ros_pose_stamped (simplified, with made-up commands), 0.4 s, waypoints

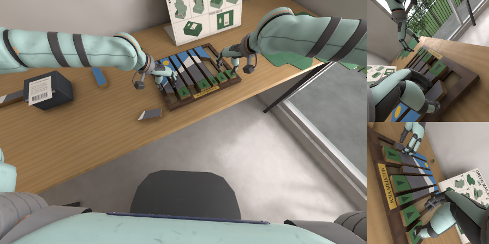R 597 -147 877, 14 -16 -98, 65 76 -3, 46, tips 13 11 105, 20 69 105, 6 69 105. L 528 91 840, 2 1 -100, -48 88 0, 36, tips 12 -15 105, 20 -63 105, 5 -66 105. Base. Camera 193 4 1238, 41 3 -91, 5 -100 -1
right_pose: {position: {x: 0.5969, y: -0.1470, z: 0.8767}, orientation: {x: 0.345, y: 0.933, z: -0.052, w: 0.093}}
right_gripper: {position: 0.0456}
right_thumb: {thumb_x: 0.0127, thumb_y: 0.0108, thumb_z: 0.1046}
right_index: {index_x: 0.0197, index_y: 0.0693, index_z: 0.1054}
right_middle: {middle_x: 0.0057, middle_y: 0.0687, middle_z: 0.1051}
left_pose: {position: {x: 0.5277, y: 0.0911, z: 0.8399}, orientation: {x: -0.249, y: 0.968, z: 0.004, w: 0.009}}
left_gripper: {position: 0.0364}
left_thumb: {thumb_x: 0.0125, thumb_y: -0.0152, thumb_z: 0.1049}
left_index: {index_x: 0.0202, index_y: -0.0629, index_z: 0.1053}
left_middle: {middle_x: 0.0052, middle_y: -0.0655, middle_z: 0.1052}
base: {forward: 0.0000, left: 0.0000, turn_left: 0.000}

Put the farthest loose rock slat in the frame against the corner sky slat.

right_pose: {position: {x: 0.6098, y: -0.1726, z: 0.8765}, orientation: {x: 0.203, y: 0.976, z: -0.043, w: 0.065}}
right_gripper: {position: 0.0451}
right_thumb: {thumb_x: 0.0127, thumb_y: 0.0109, thumb_z: 0.1046}
right_index: {index_x: 0.0199, index_y: 0.0679, index_z: 0.1054}
right_middle: {middle_x: 0.0047, middle_y: 0.0687, middle_z: 0.1051}
left_pose: {position: {x: 0.5210, y: 0.0956, z: 0.8720}, orientation: {x: -0.220, y: 0.976, z: 0.004, w: 0.009}}
left_gripper: {position: 0.0425}
left_thumb: {thumb_x: 0.0125, thumb_y: -0.0122, thumb_z: 0.1049}
left_index: {index_x: 0.0202, index_y: -0.0659, index_z: 0.1053}
left_middle: {middle_x: 0.0056, middle_y: -0.0671, middle_z: 0.1060}
base: {forward: 0.0000, left: -0.0001, turn_left: 0.000}
